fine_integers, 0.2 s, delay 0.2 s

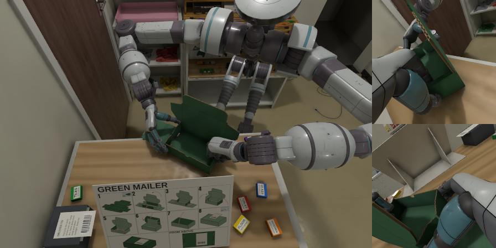R 634 -185 51, 0 89 -45, 100 -3 -6, 119, tips 20 -16 149, 29 135 151, 5 134 152. L 659 23 48, -2 -8 -100, 11 99 -8, 0, tips 23 -45 151, 25 -69 152, 9 -56 78. Base. Camera 1091 73 818, -56 -24 -79, -40 91 1
63365,-18505,5146,-15836,-14804,-9124,11900,2001,-1631,14869,2932,13527,15073,543,13449,15197,65882,2266,4830,-1666,-31223,1255,0,2255,-4477,15134,2518,-6926,15231,861,-5630,7843,0,0,0

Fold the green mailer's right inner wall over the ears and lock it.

63440,-18217,5019,-15859,-14708,-9025,11561,2417,-1200,14913,2940,12856,15301,544,12867,15304,65810,2001,2998,-1708,-31175,1258,0,2339,-5690,14754,2597,-6148,14978,858,-5621,7856,-1,-1,-1
